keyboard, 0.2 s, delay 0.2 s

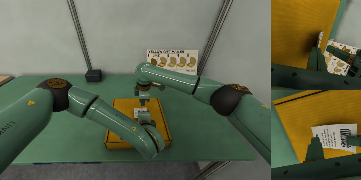R 41 413 412, 1 100 9, 4 9 -99, 0. L 32 424 326, -3 54 84, -2 -84 54, 0. Base. Head 0 38. Camera 527, 0 61 79, 100 0 0

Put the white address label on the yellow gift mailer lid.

R> a3 f4 L> f2 k1
